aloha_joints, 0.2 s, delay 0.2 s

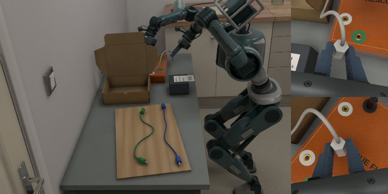R joints 115 28 -104 80 -78 59 2, 614 -77 963, 47 32 -83, 73 -67 16, 22. L joints 143 -5 -112 105 -83 77 100, 420 -41 965, 68 21 -70, 6 -97 -23, 22. Torso joints 228. Base. Camera 361 1827 1730, 11 -87 -49, -99 -9 -7
[2.500, -0.091, -1.957, 1.841, -1.455, 1.343, 1.750, 0.20, 2.005, 0.493, -1.823, 1.398, -1.365, 1.025, 0.034, 0.20, 0.228, 0.000, 0.000, 0.000]

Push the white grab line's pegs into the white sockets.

[2.363, -0.180, -2.121, 1.589, -1.572, 1.307, 1.899, 0.00, 1.819, 0.350, -1.740, 1.071, -1.357, 0.821, -0.113, 0.00, 0.229, 0.000, 0.000, 0.000]
